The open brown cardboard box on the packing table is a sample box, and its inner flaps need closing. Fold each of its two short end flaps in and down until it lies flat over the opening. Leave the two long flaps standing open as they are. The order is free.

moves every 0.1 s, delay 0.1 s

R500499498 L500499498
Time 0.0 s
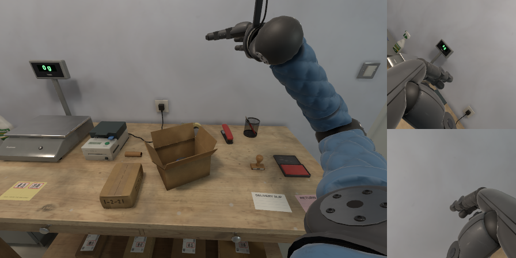C531 R526504378435508576576498565096t517487622i529606624m506607625r482607621e592555331 L420519293558515580581501441096t517513622i529394624m506393625r482393621e380573203

R501505501499498498500t500504501i500496501m500495500r500495500e500509499
R501515505498495496500e498524497
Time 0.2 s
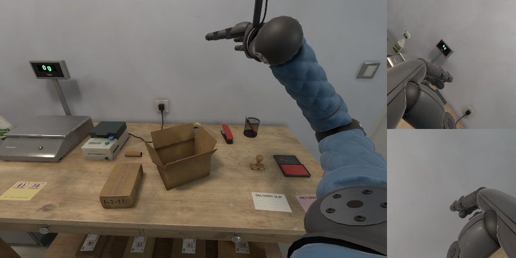C531 R526505378434509575575497566096t517488622i529605624m506606625r482606621e592557331 L420519293558515580581500441096t517513622i529394624m506393625r482393621e380573203

R502524508497493495500i500496501m500495500r500495500e498534494
R502535513496491492500t500506501i499494500m500495500r500495500e497544490
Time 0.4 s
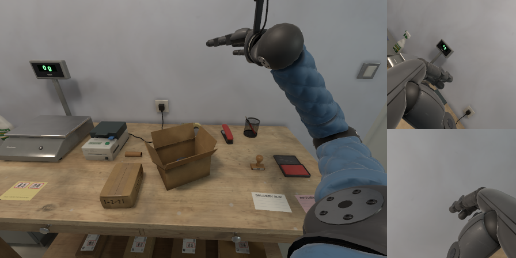C531 R526510380431514571571496570094t517491623i529602625m506602625r482602621e592564329 L420519293558515580581500441096t517513622i529394624m506393625r482393621e380573203

R503543516495489490500t500508501m500495500r500495500e496548485
R504546517494488490500i500495500m500495500r500495500e497544481
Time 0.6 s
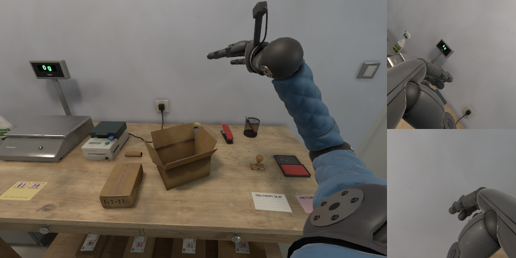C531 R526520384426522564564494577086t517496624i528597625m506599625r483598621e591575326 L420519293558515580581500441096t517513622i529394624m506393625r482393621e380573203

R503546517494487489500t500504500i500495500m500495500r500495500e500535481
R502546517495487489500t500503500i499495500m500495500r500495500e502527482
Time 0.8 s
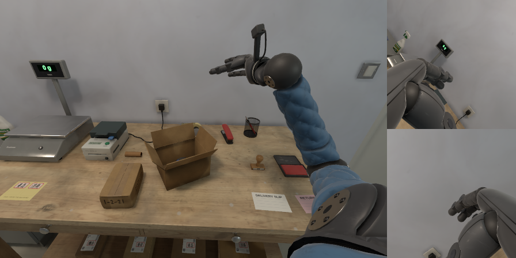C531 R527532388422531555555493583080t517499624i528595625m506596625r483595621e590584322 L420519293558515580581501441096t517513622i529394624m506393625r482393621e380573203

R502545518495488489500t500503500i500495500m500495500r500495500e504519484
R502545518494488489500t500504500i500495500m500495500r500495500e505512487
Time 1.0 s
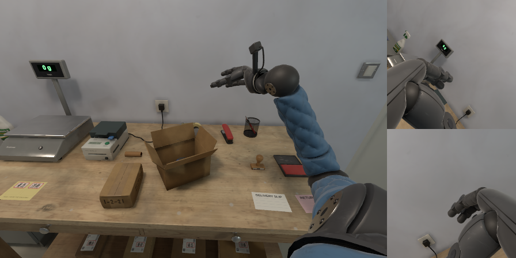C531 R527540391421538548549492587076t517500624i528592625m506594625r483593621e591586320 L420519293558515580581500441096t517513622i529394624m506393625r482393621e380573203

R502545517494487489500i500495500m500495500r500495500e506507489
R501546517494487489500t500503500i500495500m500495500r500495500e507503492
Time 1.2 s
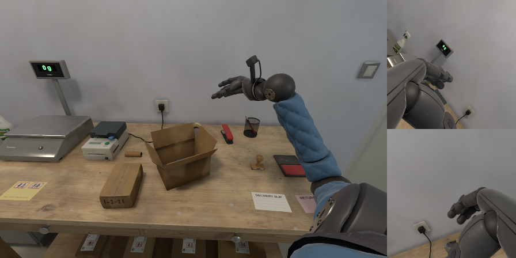C531 R528553396420548535537493593069t517503624i527588625m506590625r484589621e592590315 L420519293558515580581500441096t517513622i529394624m506393625r482393621e380573203

R501546517495487489500t500503500i500495500m500495500r500495500e506499496
R501546516495487489500t499503500i500495500m500495500r500495500e505496500
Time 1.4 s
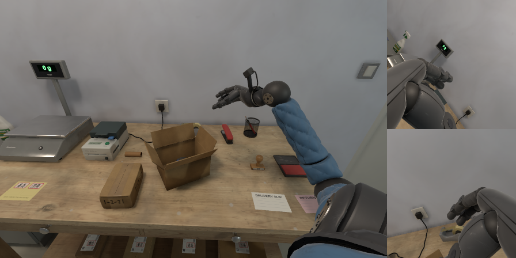C531 R528564400421556525526495596065t517504624i527585625m506587625r484586621e594590314 L420519293558515580581501441096t517513622i529394624m506393625r482393621e380573203

R501544515495488490500t499504500i500495500m500495500r500495500e503493503
R501536511495491492500i500495500m500495500r500495500
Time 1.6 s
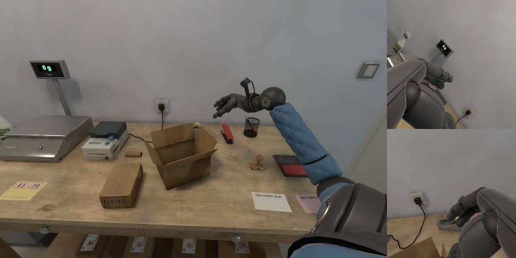C531 R528575403424563514516498599060t517506624i527582625m506584625r484583621e595589314 L420519293558515580581500441096t517513622i529394624m506393625r482393621e380573203

R501525507497494494500t500503500i500495500m500495500r500495500
R500512502499497496500t500503500i500495500m500495500r500495500
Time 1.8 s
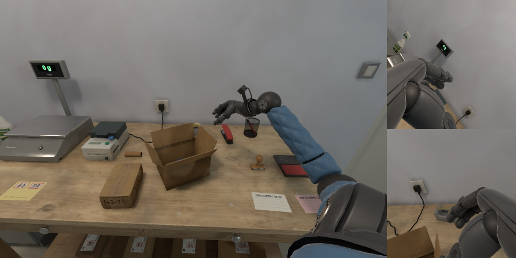C531 R529582405426567509511500599055t516508624i526579625m506580625r484580621e595588315 L420519293558515580581500441096t517513622i529394624m506393625r482393621e380573202

Rt500504500i500495500m500495500r500495500
R500498498t500504500i500495500m500495500r500495500
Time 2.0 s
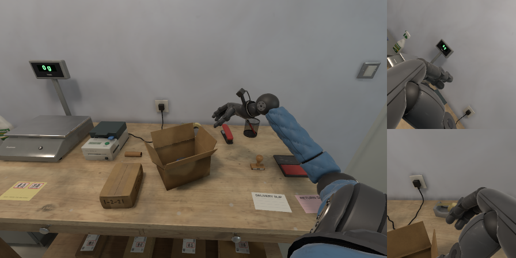C531 R529583405427568508510500599051t517510624i526577625m506578625r485578621e595587315 L420519293558515580581500441096t517513622i529394624m506393625r482393621e380573202

R500498499500500500500t500504500i500495500m500495500r500495500
R500498499t500505500i500495500m500495500r500495500
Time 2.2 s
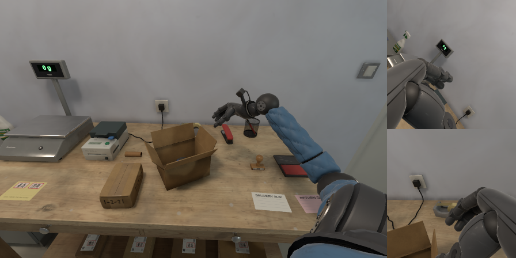C531 R529583405427568508511500599046t517512624i526573625m506575625r485575621e595587315 L420519293558515580581501441096t517513622i529394624m506393625r482393621e380573203

Rt500505500i500495500m500495500r500495500
Rt500505500i500495500m500495500r500495500
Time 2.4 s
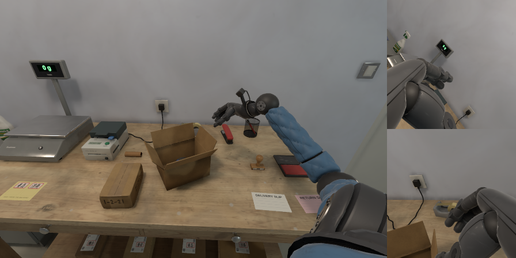C531 R529583405427568508510500599038t517516624i526570625m506571625r485571621e595587316 L420519293558515580581500441096t517513622i529394624m506393625r482393621e380573202

Rt500505500i500495500m500495500r500495500
R500497497t500506500i500495500m500495500r500495500
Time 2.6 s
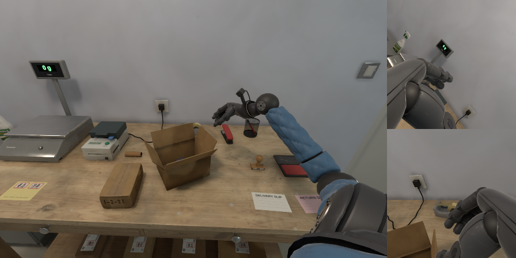C531 R529583405427568508510500599032t517518624i525567625m506568625r486568621e595587316 L420519293558515580581500441096t517513622i529394624m506393625r482393621e380573203

R500496497t500506500i500495500m500495500r500495500
R500497497t500506500i500495500m500495500r500495500
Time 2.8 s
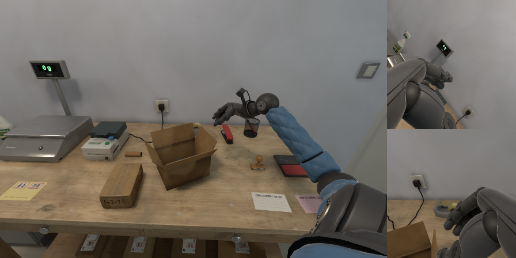C531 R529582405427568508511500599026t517522624i525564625m506565625r486564621e595587316 L420519293558515580581500441096t517513622i529394624m506393625r482393621e380573203

Rt500506500i500495500m500495500r500495500
R500498498t500506500i499495500m500495500r500495500
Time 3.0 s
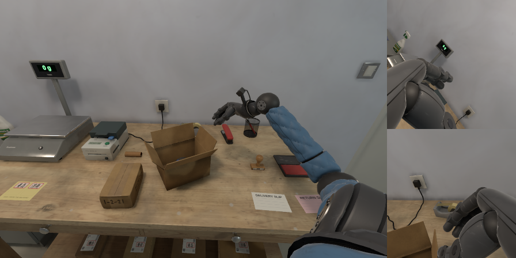C531 R529582405427568508511500599019t517525624i525561625m506562625r486561621e595587315 L420519293558515580581500441096t517513622i529394624m506393625r482393621e380573203

Rt500506500i499495500m500495500r500495500
Rt500506500i499494500m500495500r500495500
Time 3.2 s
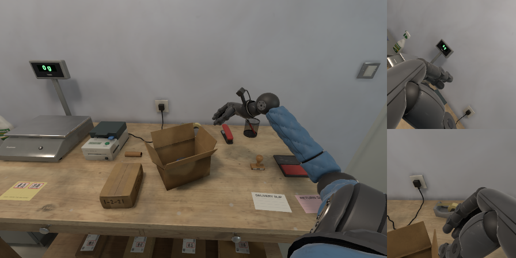C531 R529582405427568508511500599014t517528624i525558625m506559625r486559621e595587315 L420519293558515580581500441096t517513622i529394624m506393625r482393621e380573203

Rt500506500i499494500m500495500r500495500
Rt500506500m500495500r500495500
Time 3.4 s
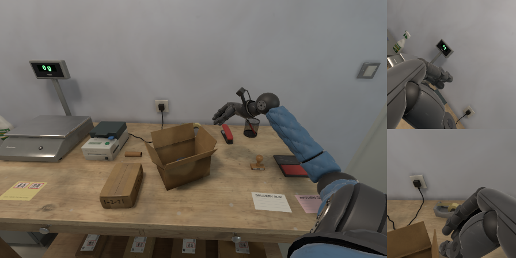C531 R529582405427568508510500599006t517532624i524554625m506556625r487555621e595587315 L420519293558515580581500441096t517513622i529394624m506393625r482393621e380573203

R500499498t500506500m500495500
R499508499t500506500
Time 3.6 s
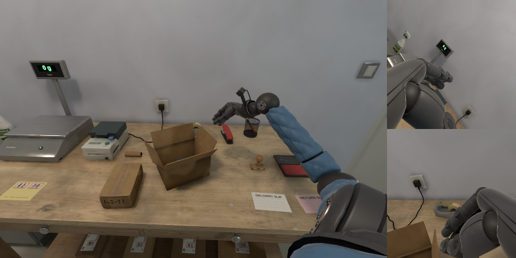C531 R529582405427568508510500599000t517536624i524552625m506553625r487553621e595587315 L420519293558515580581500441096t517513622i529394624m506393625r482393621e380573203

R498519501t500506500
R497529502t501509497i500495498m500498499
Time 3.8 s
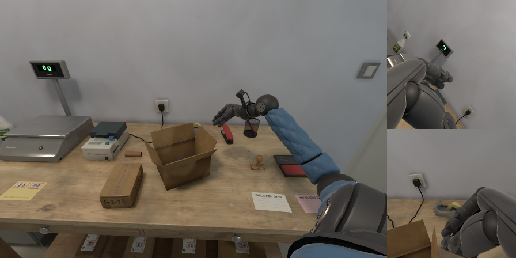C531 R528586405427568508510500599000t517539624i524552625m506551625r487552621e594589315 L420519293558515580581501441096t517513622i529394624m506393625r482393621e380573203

R495534502t502514495i499492497m500496498
R489533498500498500500t502514494i499491496
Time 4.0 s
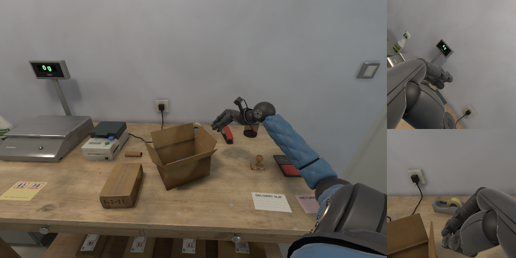C531 R527592406427568508510500599000t517541624i524551625m506551625r487552621e593591314 L420519293558515580581500441096t517513622i529394624m506393625r482393621e380573203

R481526493500497499500t502515494i499491496m500496498
R473511488500495499500t501508497i500495498m500498499
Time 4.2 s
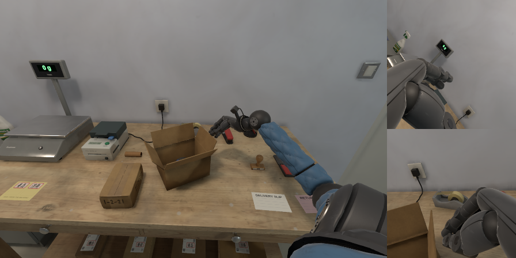C531 R524600405427568506508500600000t516542623i524551625m506550624r487552621e592594312 L420519293558515580581500441096t517513622i529394624m506393625r482393621e380573202

R468497485500492499500t501501499i500499499m500500499
R465494484500492499500
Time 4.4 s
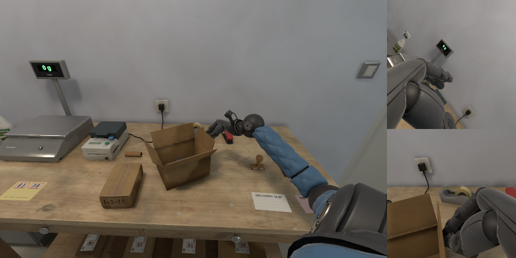C531 R518601403427569503504500600000t516542623i524552625m506550624r487552621e590595312 L420519293558515580581500441096t517513622i529394624m506393625r482393621e380573203

R464497483500492498500
R468501484500493499500t500502499m500499500
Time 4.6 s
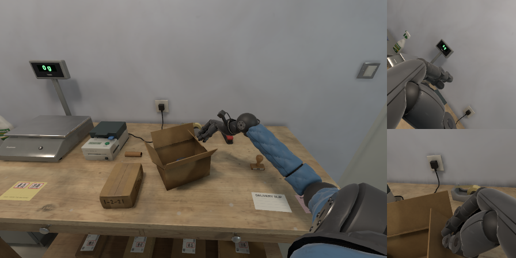C531 R508601399429570497496501600000t517541623i524552624m506551624r487552621e586595316 L420519293558515580581501441096t517513622i529394624m506393625r482393621e380573203

R473505487500495499500
R481508490500497500500
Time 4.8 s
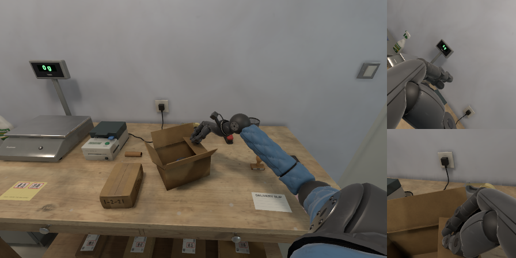C531 R502602396429570494492501600000t516541623i524552624m506550624r487552621e584596317 L420519293558515580581500441096t517513622i529394624m506393625r482393621e380573203

R489508493500499500500i500498500
R495505495
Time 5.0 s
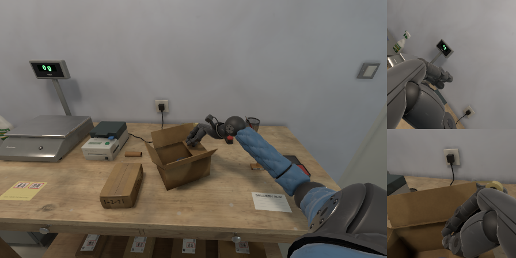C531 R499604395429570494491500600000t516541623i524552624m506550624r487551620e582597316 L420519293558515580581500441096t517513622i529394624m506393625r482393621e380573203

R498504497
hold
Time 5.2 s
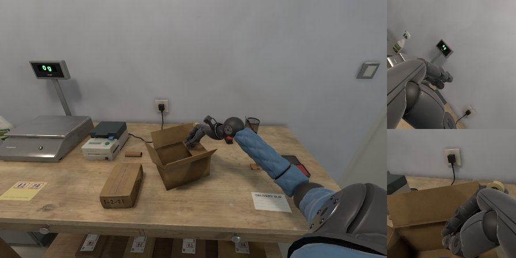C531 R499604395429571494491500600000t516540623i524552625m506550624r487551620e582597317 L420519293558515580581501441096t517513622i529394624m506393625r482393621e380573203

Ri500498499
R499503497t501503500r500501501
R497492496503499498500i500498499
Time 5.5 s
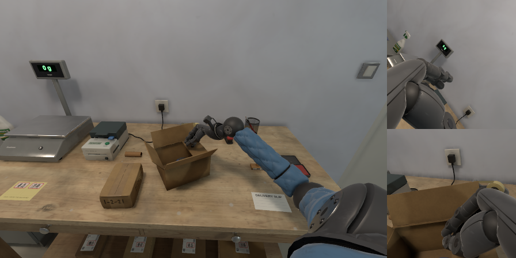C531 R499604395430571494491500600000t516540623i524552625m506550624r487550620e582597317 L420519293558515580581501441096t517513622i529394624m506393625r482393621e380573203

R494479494507497496500
R490463493511496494500
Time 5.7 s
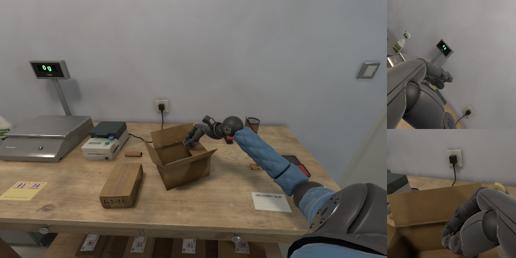C531 R497600394432573496489495599000t516541623i524552625m506550624r487551621e582596318 L420519293558515580581500441096t517513622i529394624m506393625r482393621e380573202

R486457489514495492500
R479458486515495491500
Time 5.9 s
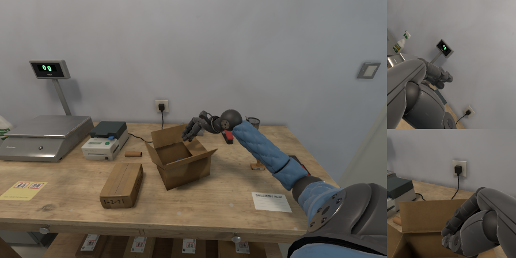C531 R495593393436577500486488598000t517541623i524552625m506550624r487551621e582594319 L420519293558515580581500441096t517513622i529394624m506393625r482393621e380573202

R473463483515495491500t501504499i500497499
R467470480515495492500
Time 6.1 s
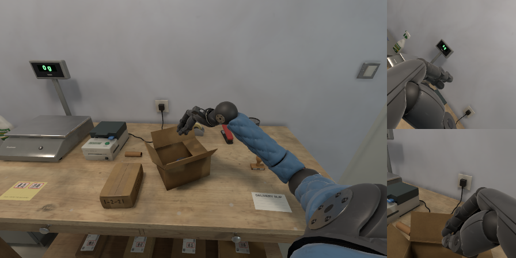C531 R488583389443582508479476595000t517541623i524552625m506550624r487551621e578590325 L420519293558515580581501441096t517513622i529394624m506393625r482393621e380573203

R464478477514495492500t500503499
R461485476514494491500
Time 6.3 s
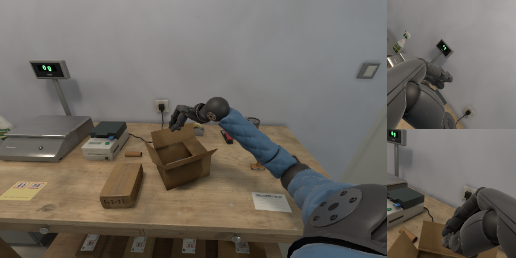C531 R480579385448584515474468591000t517541623i524552625m506550624r487551621e573589328 L420519293558515580581500441096t517513622i529394624m506393625r482393621e380573203

R459492475515494491500
R459499475515495492500
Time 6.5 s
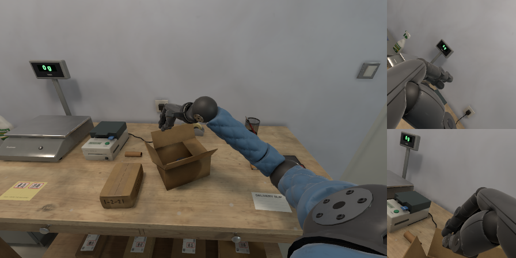C531 R471577380454586522467460585000t516541623i524552625m506550624r487551621e566589330 L420519293558515580581500441096t517513622i529394624m506393625r482393621e381573203

R460504475515495492500
R460508475515494492500
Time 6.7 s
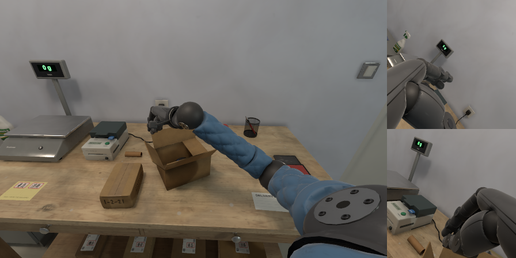C531 R465578377457586529463454581000t516541623i524552625m506550624r487551621e562590331 L420519293558515580581500441096t517513622i529394624m506393625r482393621e381573203

R462513476515494491500
R469514480512496493500
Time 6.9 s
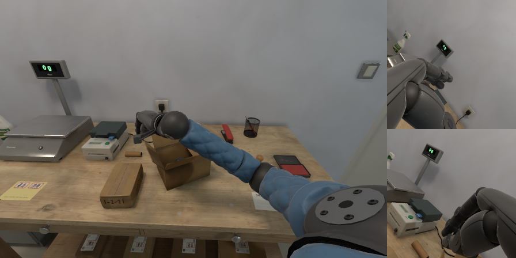C531 R454581371463584539454447571000t516541623i524552625m506550624r487551621e551593330 L420519293558515580581500441096t517513622i529394624m506393625r482393621e381573203

R478512486509497495500
R489507492505498497500e492501499
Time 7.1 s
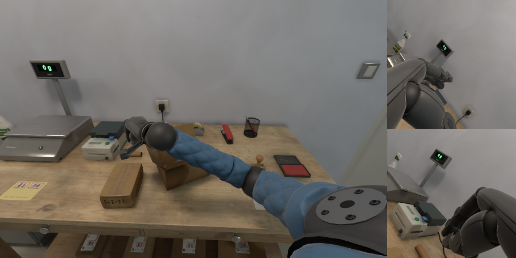C531 R449583368465583543451445568000t516541623i524552625m506550624r487551621e549594330 L420519293558515580581500441096t517513622i529394624m506393625r482393621e381573203

hold
hold
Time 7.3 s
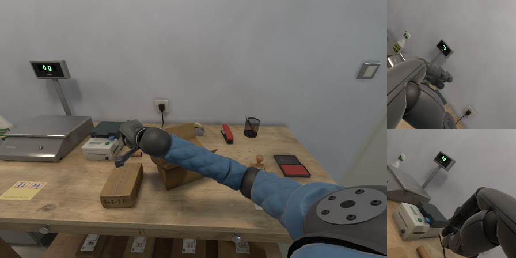C531 R447585367466583545449444565000t516541623i524552625m506550624r487551621e547594329 L420519293558515580581500441096t517513622i529394624m506393625r482393621e381573203

hold
hold
